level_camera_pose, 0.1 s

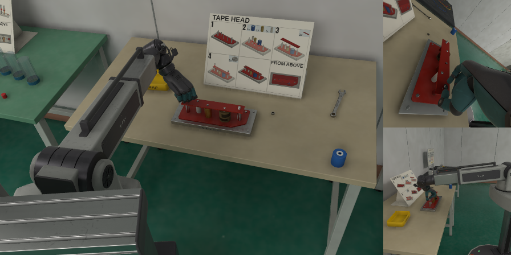R -117 970 1107, -1 100 1, 77 2 -63, 5, tips 18 31 104, 18 65 105, 7 36 87, -8 32 78, -18 32 70. Base. Camera 1058, -7 71 70, 100 10 0
R471743527499600501577502437005t500500500i500500500m500500500r500500500l500500500 B500500500

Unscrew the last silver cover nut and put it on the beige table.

R471744527501600503538503407005r500499499l500500501
